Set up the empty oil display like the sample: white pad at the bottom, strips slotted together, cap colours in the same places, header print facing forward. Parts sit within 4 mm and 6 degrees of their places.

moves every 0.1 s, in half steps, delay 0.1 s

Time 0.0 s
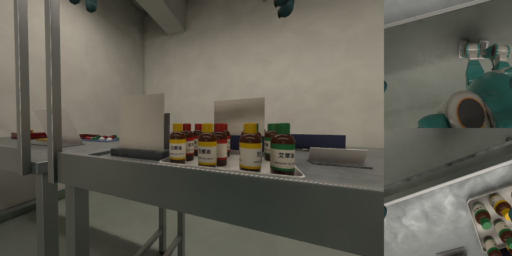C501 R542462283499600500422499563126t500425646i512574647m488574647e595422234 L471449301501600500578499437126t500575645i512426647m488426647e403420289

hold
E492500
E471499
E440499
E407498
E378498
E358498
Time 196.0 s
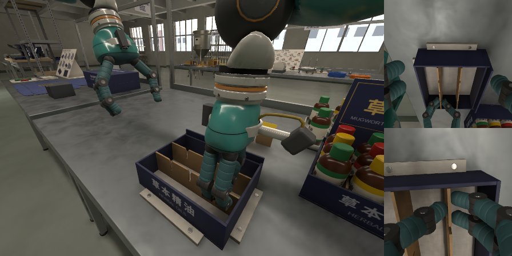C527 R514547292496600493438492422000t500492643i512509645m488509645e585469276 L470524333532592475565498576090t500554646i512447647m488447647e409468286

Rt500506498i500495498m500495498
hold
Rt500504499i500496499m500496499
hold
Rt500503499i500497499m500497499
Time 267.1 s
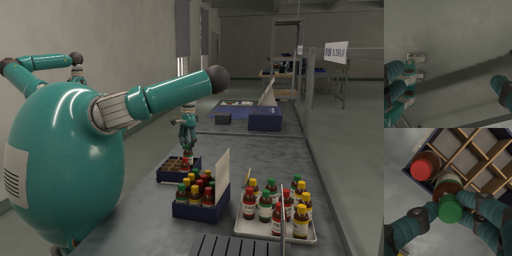C513 R496594581498600501447498585015t500484645i512516646m488515646e521517513 L354561658500600500558500582090t500554646i512447647m488447647e296510612

R500548500e502522508
R499546497e503522507
R500524500502500501500e502512504
R498510499t500512495i500490496m500491497
R500500500t500504499i500496499m500497499
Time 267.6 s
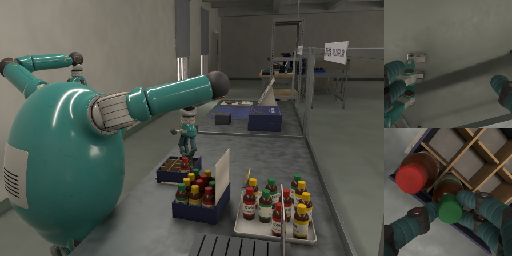C513 R496604581498600501447498585015t500484645i512516646m488515646e522522515 L354561658500600500558500582090t500554646i512447647m488447647e296510612

Rt500499500i500501500m500501500
Rt500498500i500502500m500502500
Rt500497500i500503500m500503500
Rt500496500i500504500m500504500
Rt500493500i500506500m500507500
Rt500495500
Ri500503500
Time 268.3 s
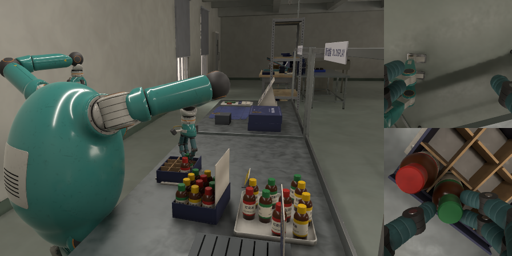C513 R496604581498600501447498585026t500478645i512522647m488520647e522522515 L354560658500600500558500582090t500554646i512447647m488447647e296510612

Rt500499500
hold
hold
R500478500
R501456498
R507442493
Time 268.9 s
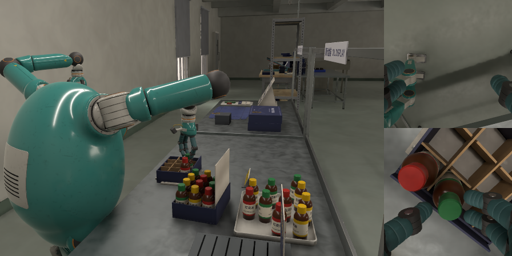C513 R496601581498600501447498585032t500475645i512524647m488524647e522521514 L354561658500600500558500582090t500554646i512447647m488447647e296510612

R521444483
R543452462498500499500
R565460440
R576464431e508482414
R579466428e503482415
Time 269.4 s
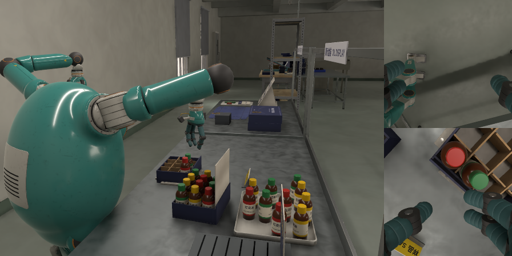C513 R507588572498600501447498585032t500475645i512524647m488524647e523515502 L354561658500600500558500582090t500554646i512447647m488447647e296510612

R577464429498500499500
R577466429
R577466429
R577468429498500499500
R579472428
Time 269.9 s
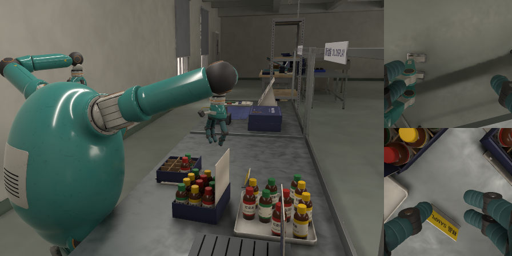C513 R527578552498600501447498585032t500475645i512524647m488524647e523512480 L354561658500600500558500582090t500554646i512447647m488447647e296510612

R579482428
R580502429e488502450
R579520428498500499500e489506459
R577534429e492512466
R575542430e495512475
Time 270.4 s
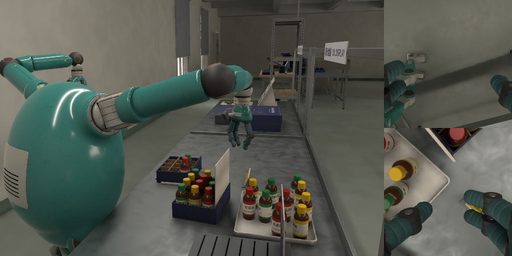C513 R548578532498600501447499585032t500475645i512524647m488524647e520513465 L354561658500600500558500582090t500554646i512447647m488447647e296510612

R574544432499500497500
R572546433
R569544438
R558544447
R534546468498500499500
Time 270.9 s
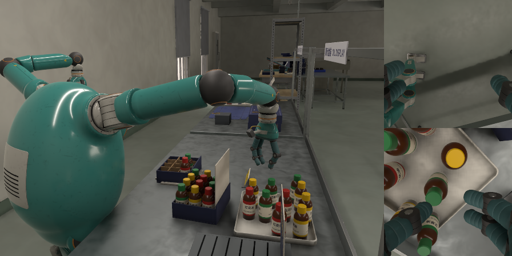C513 R567590515499600501447499585032t500475645i512524647m488524647e519517460 L354560658500600500558500582090t500554646i512447647m488447647e296510612

R513544487
R504528498
hold
hold
hold
hold
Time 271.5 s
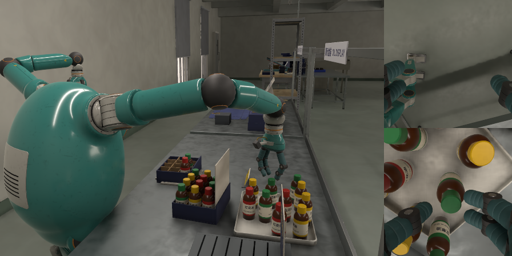C513 R570597512500600500447500585032t500475645i512524647m488524647e520520461 L354560658500600500558500582090t500554646i512447647m488447647e296510612

R502504504
R504510505
R504518505
R503524502
R502526501
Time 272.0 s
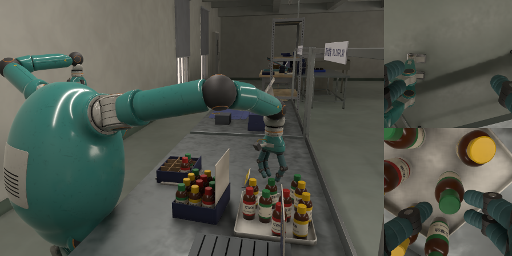C513 R571600513500600500447500585032t500475645i512524647m488524647e521521462 L354560658500600500558500582090t500554646i512447647m488447647e296510612

R500524500
R500516500
hold
hold
Rt500504500i500495500m500496500
Rt500505500m500495500
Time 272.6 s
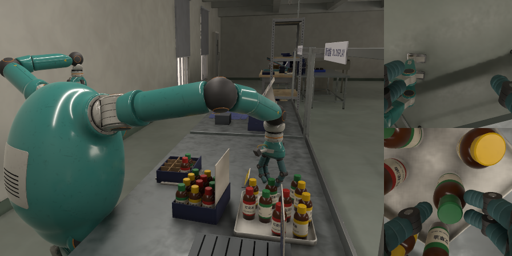C513 R571604513500600500447500585032t500475645i512524647m488524647e521522463 L354560658500600500558500582090t500554646i512447647m488447647e296510612

Ri500495500
Rt500505500i500495500m500495500
Rt500505500i500495500m500495500
Ri500495500m500495500
Rt500499500i500499500m500495500
Rt500506498i500495498m500496498
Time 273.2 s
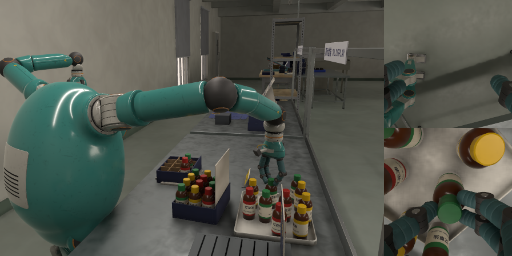C513 R571604513500600500447500585018t500482646i512517647m488517647e521522463 L354560658500600500558500582090t500554646i512447647m488447647e296510612

Rt500513495i500490496m500492497
Rt500516494i500489496m500491496
R500496500t500512495i500491497m500492497
R500476500t500512495i500490497m500491497
R501450503
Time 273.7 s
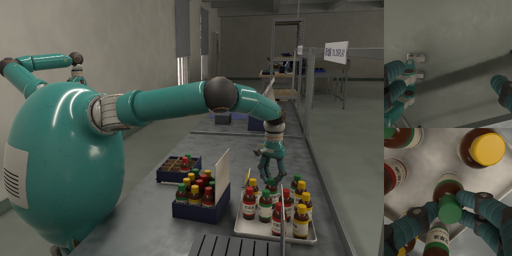C513 R571604512500600500447500585016t500483645i512516647m488516646e521522463 L354560658500600500558500582090t500554646i512447647m488447647e296510612

R502430501t500513495i500489496
R500420500m500489496e490474490
R498406503t500515493i500487495m500488495e490474493
R489400512t500516493m500487495e491474496
R469416535
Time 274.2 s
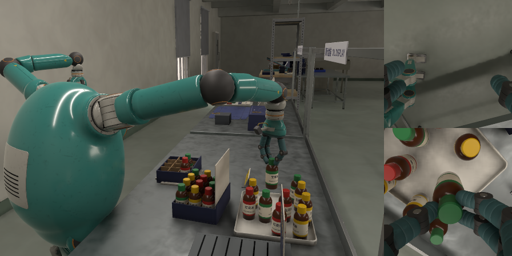C513 R571583513500600500447500585015t500484645i512516647m488516646e519517461 L354560658500600500558500582090t500554646i512447647m488447647e296510612

R445446559498502499500
R431474576
R426488583500500500500
R424498583
R423498581502500501500e509490540
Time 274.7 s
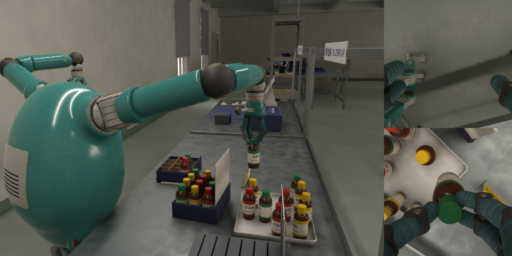C513 R555572531501600499447501585015t500484645i512516647m488516646e519513464 L354561658500600500558500582090t500554646i512447647m488447647e296510612

R422498582e509488547
R424500583e509490554
R424500583e509492562
R425498582e507494568
R425500582e504492573
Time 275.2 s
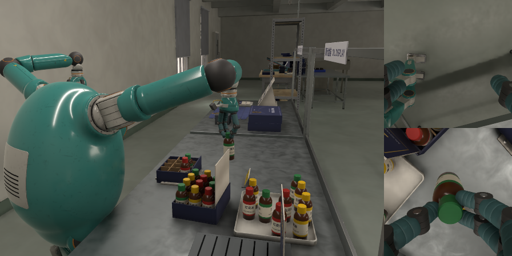C513 R535572553500600500447501585015t500484645i512516647m488516646e522511478 L354560658500600500558500582090t500554646i512447647m488447647e296510612

R425498582
R422498582
R424498583
R424498583e486492585
R425500582e478492585
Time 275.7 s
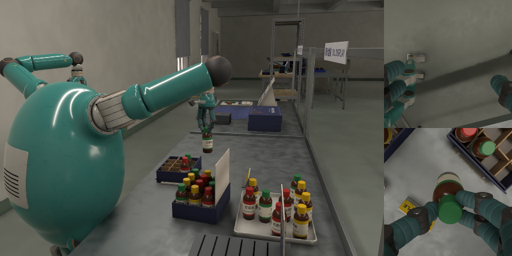C513 R514572575500600499447501585015t500484645i512516647m488516646e522509500 L354560658500600500558500582090t500554646i512447647m488447647e296510612

R425500582e473496586
R428506577503500499500e471500582
R452544549e485518558
R481574521e500532529
R498574503e507532512
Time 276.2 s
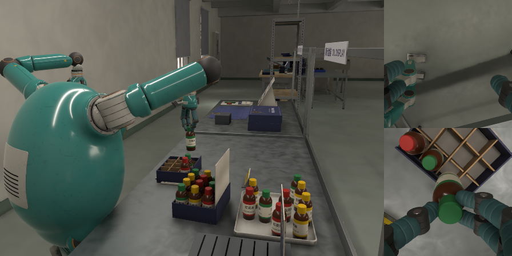C513 R498578593500600499448501585015t500484645i512516647m488516646e516510521 L354561658500600500558500582090t500554646i512447647m488447647e296510612

R501556498e507526505
R499532497e504516501
Re501504498
hold
hold
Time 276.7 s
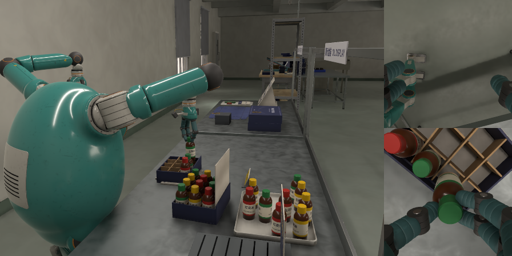C513 R498588594501600500448500585015t500484645i512516647m488516646e517515523 L354560658500600500558500582090t500554646i512447647m488447647e296510612

R504508498501500503500
R504518498503500507500
R502524497
R501526498
R500536500
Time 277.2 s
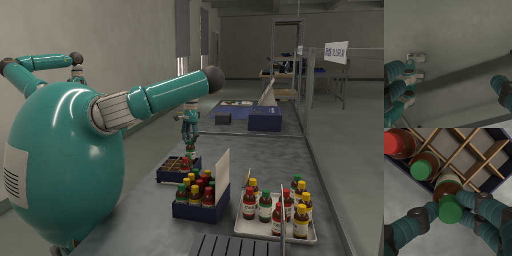C513 R498592593498600501448498585015t500484645i512516647m488516646e518518522 L354560658500600500558500582090t500554646i512447647m488447647e296510612

R497546501
R498548499
R501544498
R500526500e499508504
Rt500512495i500490496m500490496
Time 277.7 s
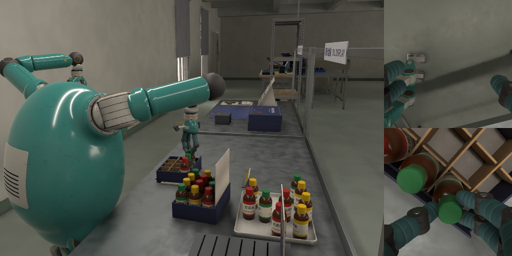C513 R498604593498600501448498585015t500484645i512516647m488516646e519524523 L354560658500600500558500582090t500554646i512447647m488447647e296510612

Rt500504499i500496499m500497499
R500500500t500499500i500501500m500501500
Rt500498500i500502500m500502500
Rt500497500i500503500m500503500
Rt500496500i500504500m500504500
Rt500493500i500508500m500507500
Rt500495500i500506500m500505500
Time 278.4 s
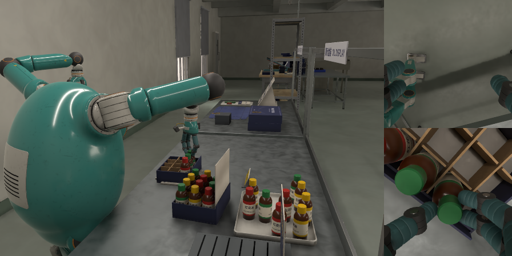C513 R498604593498600501448498585022t500480645i512519647m488519646e519523524 L354561658500600500558500582090t500554646i512447647m488447647e296510612

R500500500
Ri500501500
hold
hold
R500480500
R501458498
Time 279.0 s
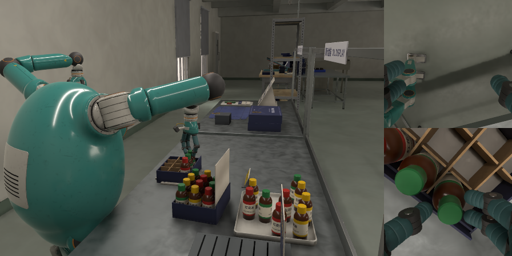C513 R498603593498600501448498585032t500475645i512525647m488524647e519523524 L354560658500600500558500582090t500554646i512447647m488447647e296510612

R506444495
R514444483
R534452458
R552464434e520474424
R561470421e518476413
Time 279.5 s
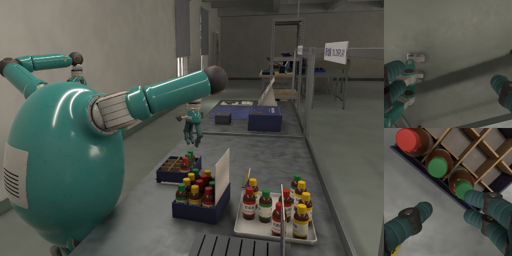C513 R503590587498600501447498585032t500475645i512525647m488524647e520517517 L354561658500600500558500582090t500554646i512447647m488447647e296510612

R563470419
R563468419498500499500
R563472419
R563468419
R564468418
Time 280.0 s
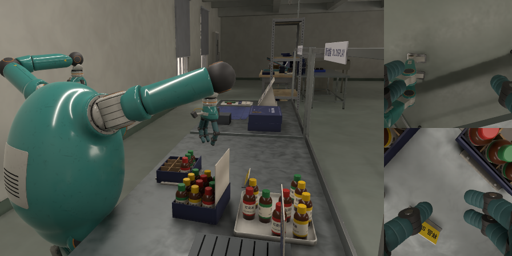C513 R520582565498600501447498585032t500475645i512525647m488524647e524513493 L354561658500600500558500582090t500554646i512447647m488447647e296510612

R563468419498500499500e491490424
R561470421e488492429
R563470422e486496432
R564470420498500499500e484498435
R564480418e483500443
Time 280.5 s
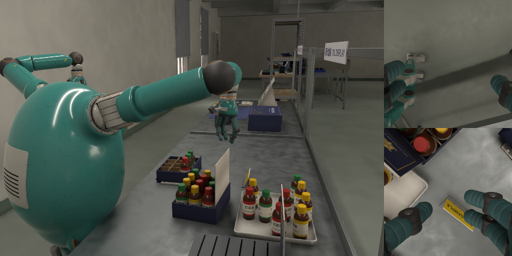C513 R537573543499600501447498585032t500475645i512525647m488524647e521512471 L354560658500600500558500582090t500554646i512447647m488447647e296510612

R564492418
R563510419498500499500
R561528421
R560538423
R560540423
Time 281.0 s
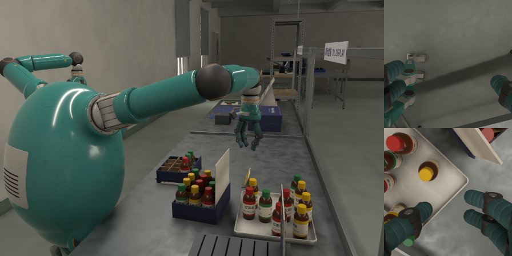C513 R553575521499600501447499585032t500475645i512525647m488524647e517513457 L354560658500600500558500582090t500554646i512447647m488447647e296510612

R560538423
R561538421498500499500
R560540423
R559540424
R555540431
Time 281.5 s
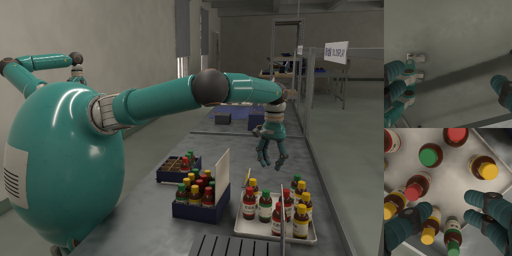C513 R569586500499600500447499585032t500475645i512525647m488524647e514516451 L354560658500600500558500582090t500554646i512447647m488447647e296510612

R545540441
R528544463
R510542485
R501528498
hold
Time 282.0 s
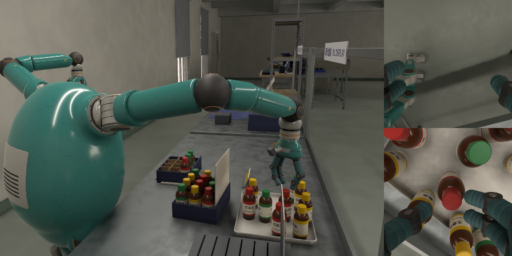C513 R577597489499600500447500585032t500475645i512525647m488524647e516519452 L354560658500600500558500582090t500554646i512447647m488447647e296510612

hold
hold
R502504504
R503510507e506496509
R501518506
R501520503
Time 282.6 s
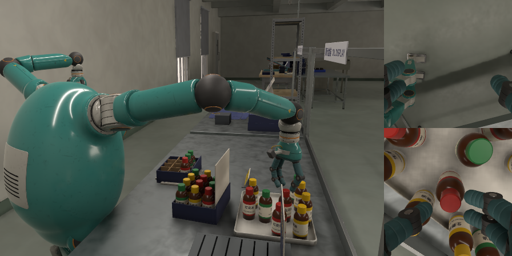C513 R577599490500600500447500585032t500475645i512525647m488524647e516519453 L354560658500600500558500582090t500554646i512447647m488447647e296510612

R500526500
R500526500500498500500
R500516500
hold
hold
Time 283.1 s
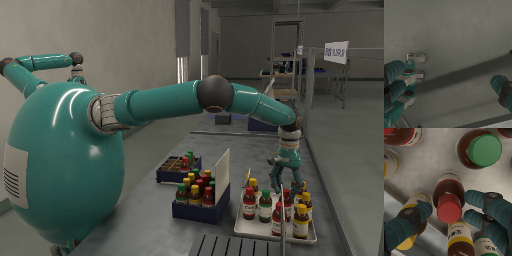C513 R578604490500600500447500585032t500475645i512525647m488524647e517521455 L354561658500600500558500582090t500554646i512447647m488447647e296510612

Rt500504500i500494500m500495500
hold
Rt500504500i500494500m500495500
Rt500504500i500494500m500495500
Rt500504500i500494500m500495500
Rt500504500i500494500m500495500
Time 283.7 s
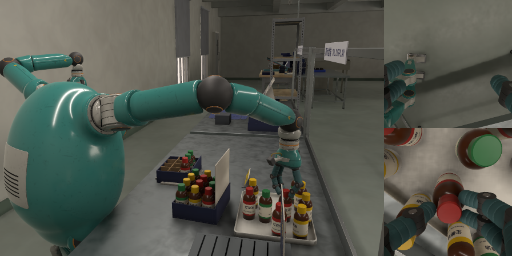C513 R578604490500600500447500585022t500480645i512518647m488519647e517520454 L354560658500600500558500582090t500554646i512447647m488447647e296510612

Rt500499500i500499499m500495500
Rt500503499i500496498m500498499
Rt500510496i500492496m500494497
Rt500517494i500488496m500491496
R500488500t500513495i500491497m500492497
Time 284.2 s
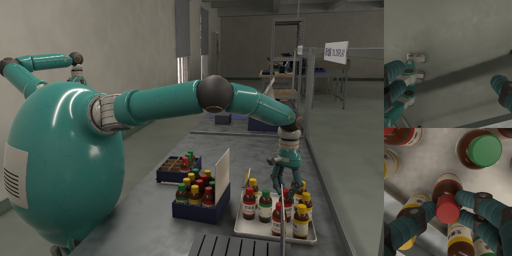C513 R578604490500600500447500585017t500481645i512515646m488515646e517520454 L354560658500600500558500582090t500554646i512447647m488447647e296510612

R500464500
R502442501t500511496i500490497
R502430501
R501418503498502499500t500513495i500489496m500491497
R499404504t500514494i500487495m500489496
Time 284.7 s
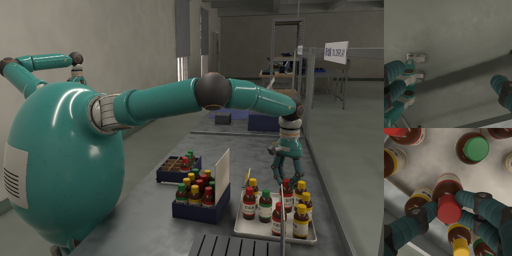C513 R578594490500600500447500585016t500482645i512515647m488515646e516518453 L354560658500600500558500582090t500554646i512447647m488447647e296510612

R485406521500500500500t500516493m500488495
R468424546i500486495
R453452569
R444480585
R439496589
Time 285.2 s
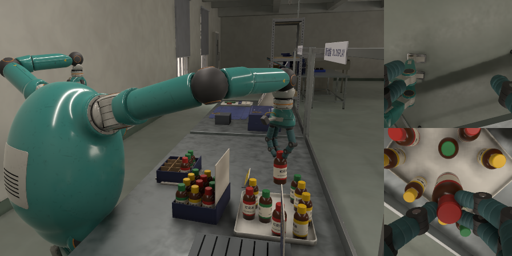C513 R572573499500600500447500585015t500483645i512515647m488515646e514515452 L354560658500600500558500582090t500554646i512447647m488447647e296510612

R438500591e511490527
R438500591
R439498589
R439504589
R439498589
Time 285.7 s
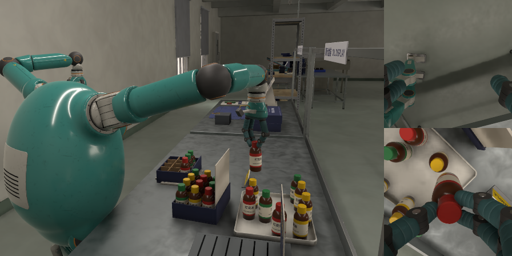C513 R555572523500600499447501585015t500483645i512515647m488515646e517513460 L354560658500600500558500582090t500554646i512447647m488447647e295509612

R439498589503500499500e515488556
R437498588
R437500588
R439494589
R439500589
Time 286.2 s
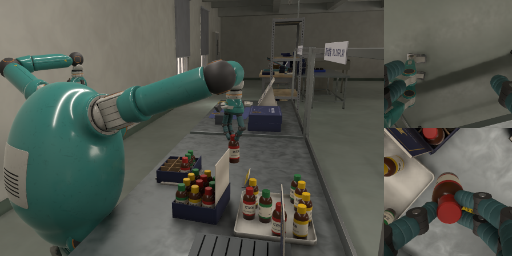C513 R539572547500600500447500585015t500483645i512515647m488515646e522511475 L354560658500600500558500582090t500554646i512447647m488447647e296510612

R439500589e503492584
R439498589e497490585
R439498589e493494585
R439500589e488496589
R439500589e482498590
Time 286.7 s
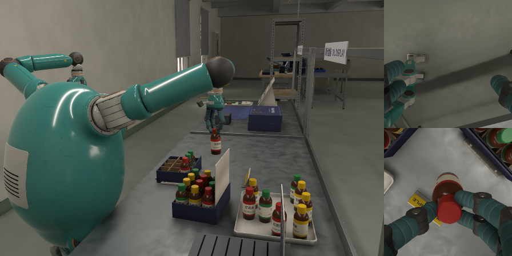C513 R523572571500600499447501585015t500483645i512515647m488515646e522510497 L354560658500600500558500582090t500554646i512447647m488447647e296510612

R439500589e477500591
R439498589e471500589
R439502589e465504590
R440506587e461508589
R453524569
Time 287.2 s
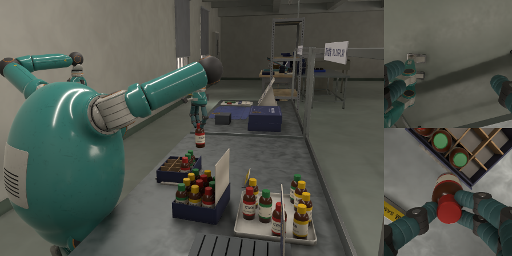C513 R507572596500600499447501585015t500483645i512515647m488515646e515510522 L354561658500600500558500582090t500554646i512447647m488447647e296510612

R473560535
R494576508
R501566498
R501540498
hold
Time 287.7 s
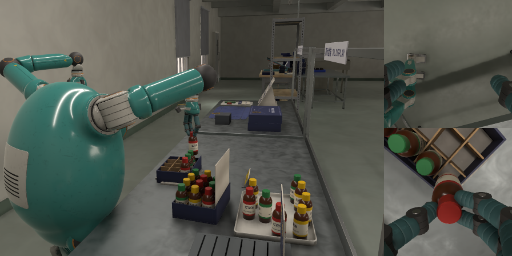C513 R501586605500600499447500585015t500483645i512515647m488515646e512517533 L354560658500600500558500582090t500554646i512447647m488447647e296510612

R498504499
R500500500
hold
R502504501501500503500
R503512499501500506500
